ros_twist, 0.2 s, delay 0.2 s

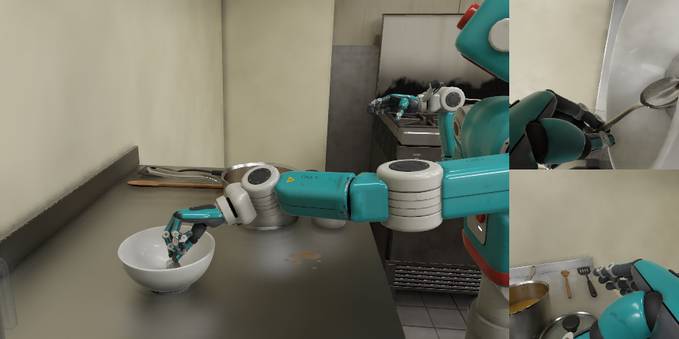R 209 -289 205, 67 61 -41, 73 -62 28, 63, tips 10 -8 81, 14 69 82, 3 70 83, -8 70 80, -19 69 68. L 578 205 79, 39 47 -79, -91 6 -41, 0, tips 10 -26 83, 13 -33 81, 2 -23 61, -7 -27 70, -12 -22 41. Camera 396 754 396, 11 -94 -31, -99 -11 0

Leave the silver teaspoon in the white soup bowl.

right_twist: {linear: {x: 0.000, y: 0.000, z: 0.000}, angular: {x: 0.00, y: 0.00, z: 0.00}}
right_gripper: {position: 0.063}
right_thumb: {thumb_x: 0.000, thumb_y: 0.000, thumb_z: 0.000}
right_index: {index_x: 0.000, index_y: 0.000, index_z: 0.000}
right_middle: {middle_x: 0.000, middle_y: 0.000, middle_z: 0.000}
right_ring: {ring_x: 0.000, ring_y: 0.000, ring_z: 0.000}
right_little: {little_x: 0.000, little_y: 0.000, little_z: 0.000}
left_twist: {linear: {x: -0.002, y: -0.001, z: -0.003}, angular: {x: 0.00, y: 0.00, z: 0.00}}
left_gripper: {position: 0.000}
left_thumb: {thumb_x: 0.000, thumb_y: 0.000, thumb_z: 0.000}
left_index: {index_x: 0.000, index_y: 0.000, index_z: 0.000}
left_middle: {middle_x: 0.000, middle_y: 0.000, middle_z: 0.000}
left_ring: {ring_x: 0.000, ring_y: 0.000, ring_z: 0.000}
left_little: {little_x: 0.000, little_y: 0.000, little_z: 0.000}
